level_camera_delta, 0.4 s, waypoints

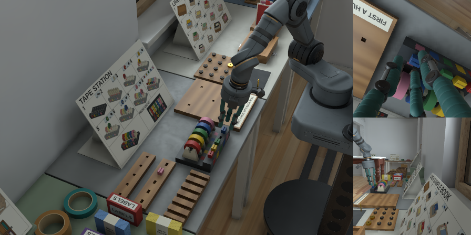R 175 1146 1244, -12 99 9, 71 15 -69, 31. Base. Camera 1232, -1 67 74, 100 1 0

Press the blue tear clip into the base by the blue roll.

R496503505489518488500 B500500500
